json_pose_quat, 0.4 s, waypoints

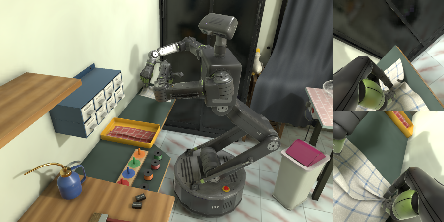R 436 -327 768, 13 -5 -99, 36 93 0, 0, tips 14 38 124, 17 54 125, 7 44 65, -10 42 58, -22 41 53. L 282 -270 767, 13 -4 -99, 36 93 1, 0, tips 14 -37 123, 17 -52 124, 7 -45 65, -10 -42 58, -22 -41 52. Base. Camera 352 1298 1574, -3 -85 -53, -100 3 0
{"right": {"position": [0.436, -0.327, 0.768], "rotation": [0.068, 0.182, 0.981, -0.012], "gripper": 0.000, "thumb": [0.014, 0.038, 0.124], "index": [0.017, 0.054, 0.125], "middle": [0.007, 0.044, 0.065], "ring": [-0.010, 0.042, 0.058], "little": [-0.022, 0.041, 0.053]}, "left": {"position": [0.282, -0.270, 0.767], "rotation": [0.069, 0.184, 0.980, -0.009], "gripper": 0.000, "thumb": [0.014, -0.037, 0.123], "index": [0.017, -0.052, 0.124], "middle": [0.007, -0.045, 0.065], "ring": [-0.010, -0.042, 0.058], "little": [-0.022, -0.041, 0.052]}, "base": [0.000, 0.000, 0.000]}

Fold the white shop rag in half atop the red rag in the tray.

{"right": {"position": [0.436, -0.327, 0.777], "rotation": [0.069, 0.182, 0.981, -0.012], "thumb": [0.015, 0.044, 0.122], "index": [0.016, 0.051, 0.123], "ring": [-0.011, 0.043, 0.057], "little": [-0.022, 0.041, 0.052]}, "left": {"position": [0.282, -0.269, 0.776], "rotation": [0.070, 0.184, 0.980, -0.009], "thumb": [0.016, -0.040, 0.122], "index": [0.017, -0.050, 0.123], "little": [-0.021, -0.041, 0.052]}}
